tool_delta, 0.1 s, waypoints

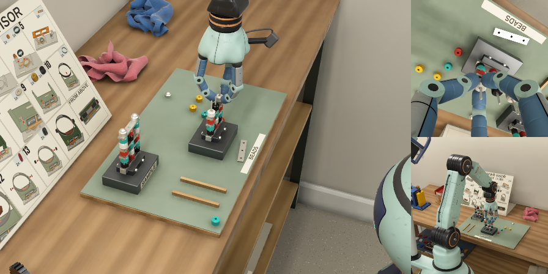R 58 700 1021, 1 100 0, -38 1 -93, 8, tips 0 -9 146, 9 6 146, -15 8 147. Base. Camera 815, 2 62 78, 100 -4 0

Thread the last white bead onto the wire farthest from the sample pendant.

R500500503499500499492t499505498i489497495m515494493 B499500500
